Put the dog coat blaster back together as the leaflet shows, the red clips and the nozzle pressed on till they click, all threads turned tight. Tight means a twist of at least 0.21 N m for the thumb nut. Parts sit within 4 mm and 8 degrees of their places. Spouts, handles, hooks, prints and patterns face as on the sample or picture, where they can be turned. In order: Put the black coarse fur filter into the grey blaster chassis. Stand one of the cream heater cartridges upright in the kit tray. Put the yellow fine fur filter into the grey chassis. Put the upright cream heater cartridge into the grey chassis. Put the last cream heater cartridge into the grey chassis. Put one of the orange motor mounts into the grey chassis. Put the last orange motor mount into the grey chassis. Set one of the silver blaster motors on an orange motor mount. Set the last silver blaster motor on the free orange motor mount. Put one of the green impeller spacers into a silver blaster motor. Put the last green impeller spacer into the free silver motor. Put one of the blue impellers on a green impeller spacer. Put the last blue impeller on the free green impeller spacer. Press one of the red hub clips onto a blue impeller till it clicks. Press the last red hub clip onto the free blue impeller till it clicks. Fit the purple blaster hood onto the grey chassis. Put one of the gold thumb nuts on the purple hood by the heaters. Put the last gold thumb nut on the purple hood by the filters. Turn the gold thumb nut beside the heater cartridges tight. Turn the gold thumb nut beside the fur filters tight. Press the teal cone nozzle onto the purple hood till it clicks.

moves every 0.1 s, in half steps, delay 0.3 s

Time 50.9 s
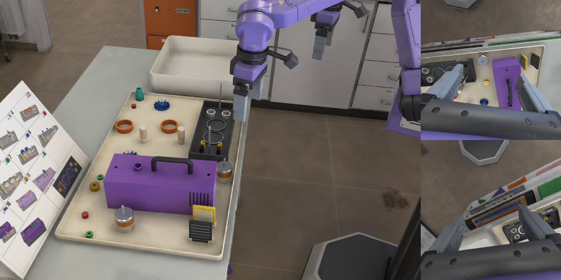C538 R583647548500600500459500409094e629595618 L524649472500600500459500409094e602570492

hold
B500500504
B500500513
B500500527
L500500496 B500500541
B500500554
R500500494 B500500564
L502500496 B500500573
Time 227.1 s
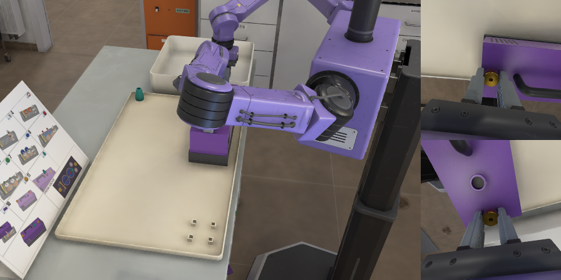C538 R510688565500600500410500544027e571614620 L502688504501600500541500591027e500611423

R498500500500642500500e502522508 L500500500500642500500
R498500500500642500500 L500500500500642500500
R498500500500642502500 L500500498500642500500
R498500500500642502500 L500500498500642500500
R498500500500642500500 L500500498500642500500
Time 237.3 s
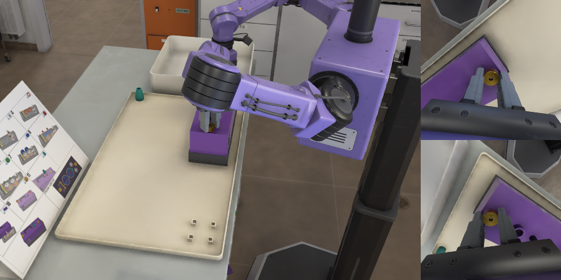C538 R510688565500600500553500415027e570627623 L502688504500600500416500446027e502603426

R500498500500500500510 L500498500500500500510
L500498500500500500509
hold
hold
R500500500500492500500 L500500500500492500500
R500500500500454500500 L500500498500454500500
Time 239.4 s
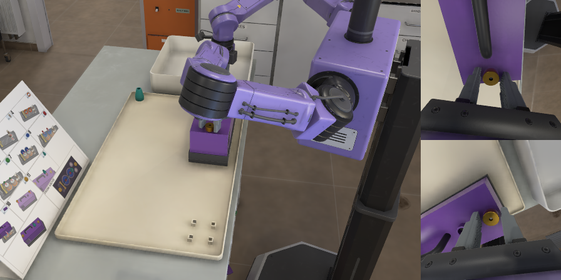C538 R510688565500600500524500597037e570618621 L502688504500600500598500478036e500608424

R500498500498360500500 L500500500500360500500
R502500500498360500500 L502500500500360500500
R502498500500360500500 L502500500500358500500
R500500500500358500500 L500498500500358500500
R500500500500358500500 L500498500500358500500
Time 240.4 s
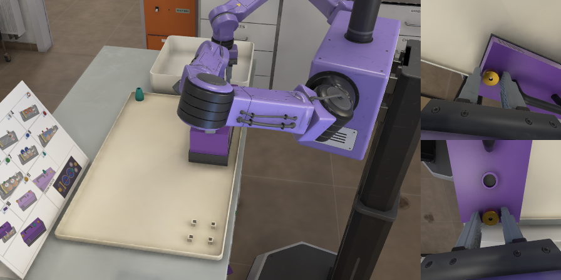C538 R510688565500600500403500475037e571612619 L502688504500600500474500596036e499613423

R500500500500358500500 L500500500500360500500
R500500500500366500500 L500500500500366500500e494522498
R500500500500406500500e500500500 L500502500500404500500
R500500500500450500500 L502502500500448500500
hold
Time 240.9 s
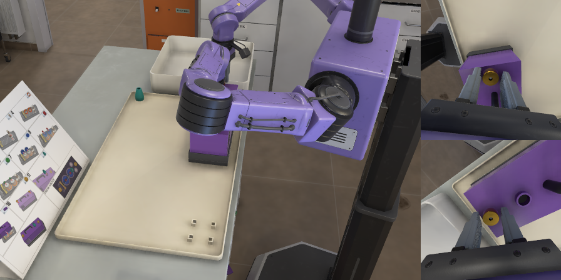C538 R510688565500600500472500404037e571609618 L502688504500600500404499528036e499616422

hold
hold
R502500500500500500463 L500500500500500498464
hold
hold
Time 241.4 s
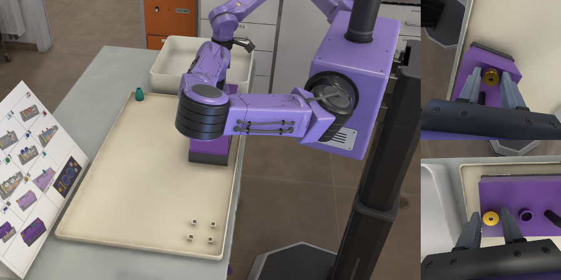C538 R510688565500600500503500400037e571610618 L502688504499600500400499495036e498618422

hold
R500500500500508500500 L500500500500508500500
R500500500500546500500 L500500500500546500500
R500500500500590500500 L500500500500590500500
R500500500500624500500 L500500500500626500500
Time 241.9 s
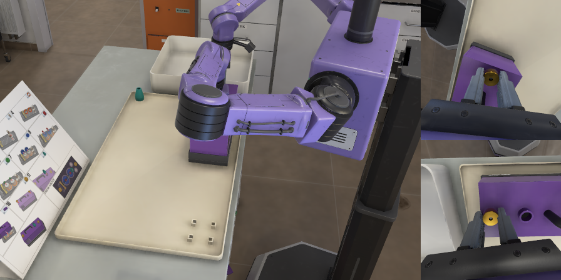C538 R510688565500600500503500400027e571610618 L502688504500600500400500496027e498618422

R500500500500638500500 L500500500500638500500
R500500500500640500500 L500500500500642500500
R500500500500642500500 L500500500500642500500
R500500500500642500500 L500500500500642500500
R500500500500642500500 L500500500500640500500
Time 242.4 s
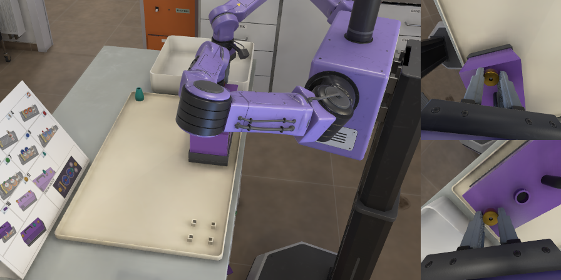C538 R510688565500600500430500429027e571611619 L502688504500600500428500569027e499615422

R500500500500642500500 L500500500500640500500
R500500500500642500500e498518506 L500498500500642500500
R500500500500642500500 L500498500500642500500
R500500500500642500500 L500498500500642500500
R500500500498640500500 L500498500500642500500
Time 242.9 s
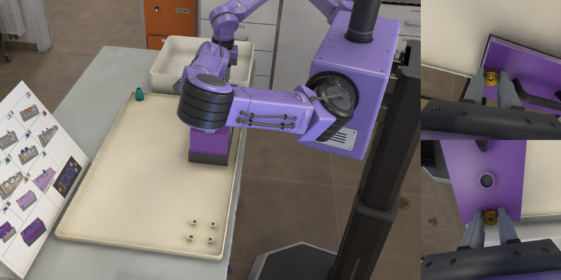C538 R510688565500600500403500524027e571613620 L502688504500600500522500598027e500612423

R498500500498640500500 L500498500500642500500
R498500500500640500500 L500498500500642500500
R498500500500642500500 L500498500500640500500
R498500500500642500500 L500498500500642500500
R498500500500642500500 L500498500500642500500
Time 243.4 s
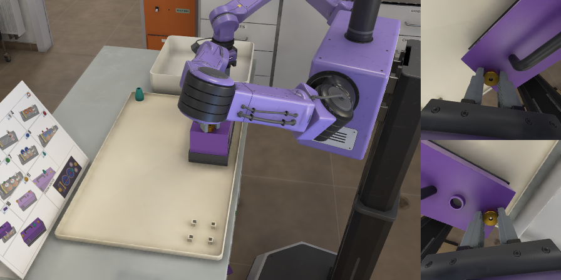C538 R510688565500600500469500595027e571616621 L502688504500600500595500531027e500609424

R498500500500642500500 L500498500500642500500
R498500502500642500500 L500498500500640500500
R498500502500642500500 L500498500500640500500
R498500502500642500500 L500498500500642500500
R500500502500642500500e502522506 L500498500500642500500
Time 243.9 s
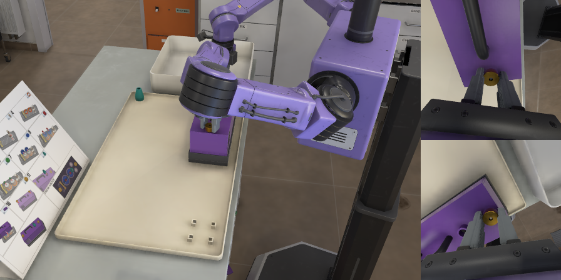C538 R510688565500600500566500575027e570619621 L502688504500600500576500435027e501606425

R500500502500642500500 L500498500500642500500
R500500502500642500500 L500498500500642500500
R500500502500642500500 L500498500500642500500
R500500502500642500500 L500498500500642500500
R500500502500634500500 L500498500500634500500
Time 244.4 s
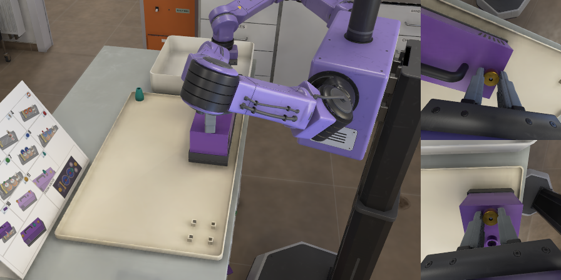C538 R510688565500600500598500482027e570623622 L502688504500600500484500401027e502605425

R500500502500596500500 L500498500500596500500
hold
R500498502500516500500 L500498500500516500500
hold
hold
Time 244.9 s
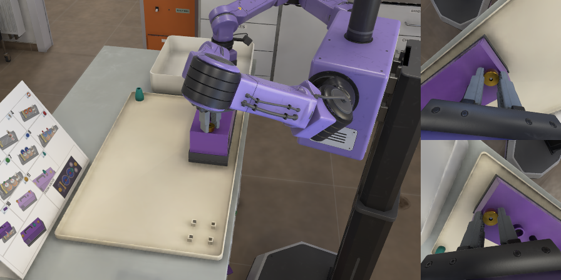C538 R510688565500600500556500417027e570627623 L502688504500600500418500443027e502604426

R500498502500500500510 L500498500500500500510
hold
R502500500
hold
R500500498500492500500 L500500500500492500500
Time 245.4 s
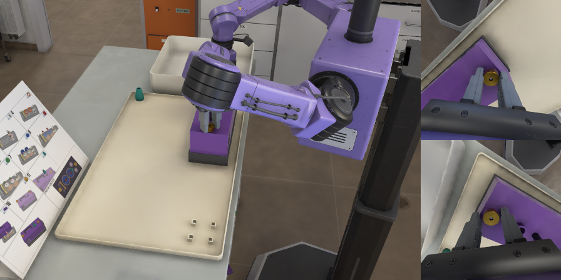C538 R510688565500600500552500415037e571627623 L502688504500600500416500446037e502603426

R500500500500456500500 L500500500500456500500
R500500500500416500500 L500500500500412500500
R500500500500384500500 L500500500500378500500
R500500500500372500500e500486498 L500500500500364500500
R500500500500368500500 L500500500500362500500
R500500500500368500500 L502500500500362500500
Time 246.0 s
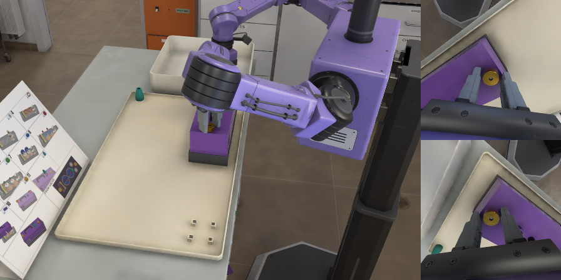C538 R510688565500600500574500433037e570625623 L502688504500600500435500424037e502604426

R500500500500368500500 L502500500500362500500
R500498500500368502500 L502500500500362500500
R502500500500368500500 L500500498500362500500e494518492
R500498500500368502500 L500498498500362500500
R500500500500368500500 L500498500500362500500
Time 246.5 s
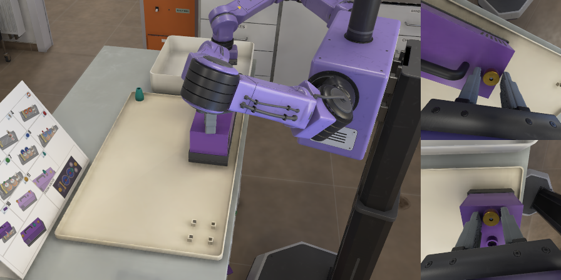C538 R510688565500600500598500522037e570622622 L502688504500600499529499404037e501605426

R500498500500368500500 L500500500500362500500
R500500500500368500500 L500500500500362502500
R500500500500368500500 L500500500500362502500
R500500500500368500500 L500500500500362502500
R502500500500370500500 L500500500500362500500
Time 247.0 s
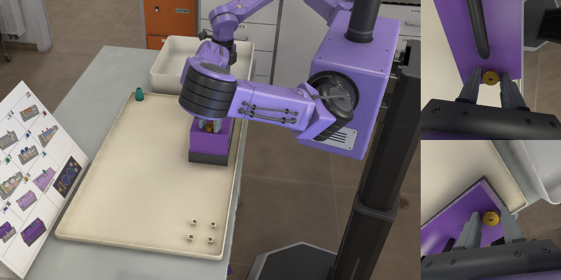C538 R510688565500600500538500593037e571618621 L502688504501600499596499473037e500608424

R500498500500370500500 L500500500500362500500
R500500500500368500500 L500500500502362500500
R500500500500368500500 L500500500500362500500
R500500500500374500500e502496500 L502500500500362500500
R500500498500412500500 L502500500500362500500
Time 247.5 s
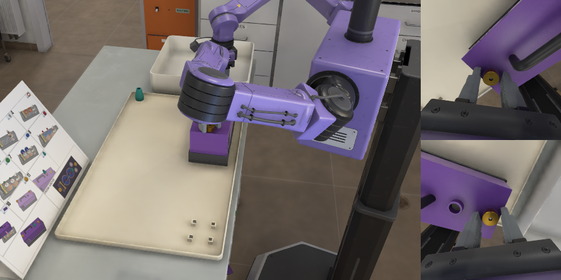C538 R510688565500600500446500584037e570614620 L502688504500600500574500567037e500610424

R500500500500452500500 L500500500500370500500
L500500500500406500500
L500500500500450500500
hold
hold
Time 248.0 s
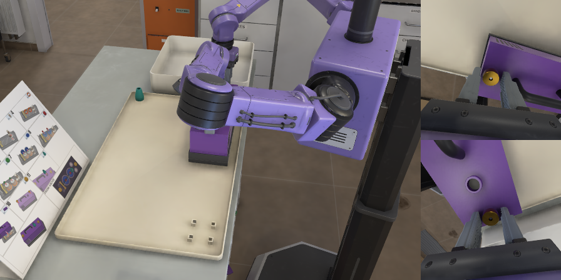C538 R510688565500600500405500532037e570614620 L502688504500600500486500599037e499613423

hold
R500500500500500500463 L500500500500500500463
hold
hold
R500500500
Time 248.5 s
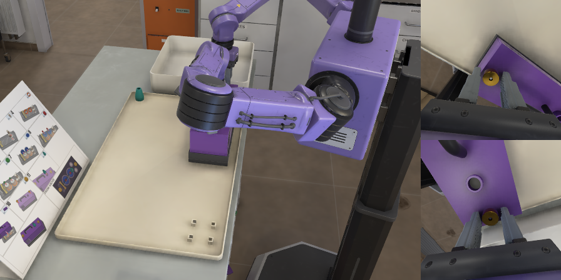C538 R510688565500600500405500531035e571614620 L502688504500600500472500596027e499613423

R500500500500508500500 L500500500500508500500
R500500500500546500500 L500500500500544500500
R500500500500592500500 L500500500500586500500
R500500500500626500500 L500500500500618500500
R500500500500640502500 L500500500500630500500
R498500500500642502500 L500500500500634500500
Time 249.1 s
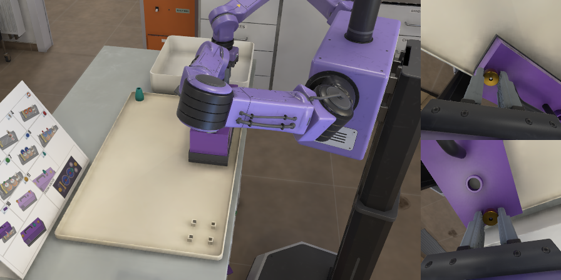C538 R510688565500600500410500543027e571614620 L502688504500600500484500599027e499612423

R498500500500642500500 L500500500500634500500
R498500500500642500500 L500500500500634500500
R498500500500642500500 L500500500500634500500
R498500500500642500500 L500500500500634500500
R498500502500642500500 L500500500500634500500
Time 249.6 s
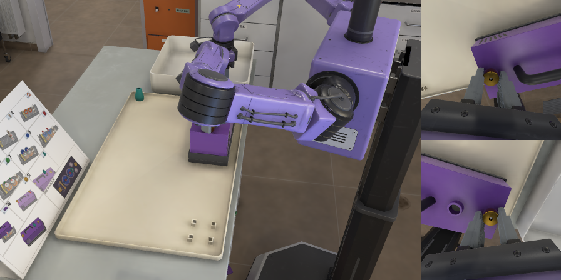C538 R510688565500600500487500599027e571617621 L502688504500600500570500571027e500610424

R498500502500642500500 L500500500500634500500
R498500502500644500500e500524506 L500500500500634500500
R498500502500644500500 L500500500500634500500
R500500502500644500500 L500500500500634500500
R500500500500644500500 L500500500500634500500
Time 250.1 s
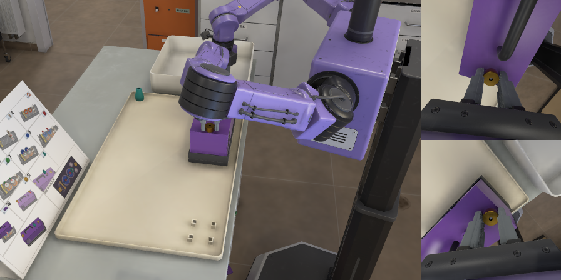C538 R510688565500600500579500562027e571620622 L502688504500600500598500482027e501607425

R500500498500638500500 L500500500500634500500
R500500498500600500500 L500500500500636500500
L500500500500636500500
L500500500500636500500
L500500500500630500500
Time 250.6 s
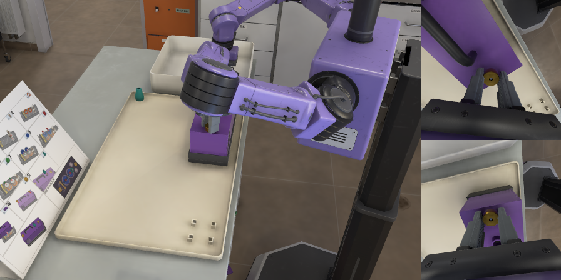C538 R510688565500600500594500466027e570625623 L502688504500600500541500409027e501605425

L500500500500594500500
L500500500500552500500
hold
hold
hold
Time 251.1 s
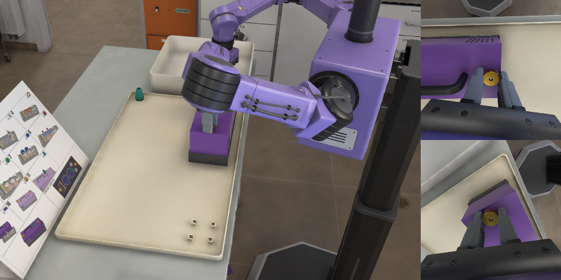C538 R510688565500600500588500453027e570625623 L502688504500600500457500410027e502604425

R500500500500502500500
hold
hold
L500502500
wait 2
R500500500500548500500 L500502500500548500500
R500500500500586500500 L500502500500586500500
R500500500500588500500 L500502500500588500500
hold
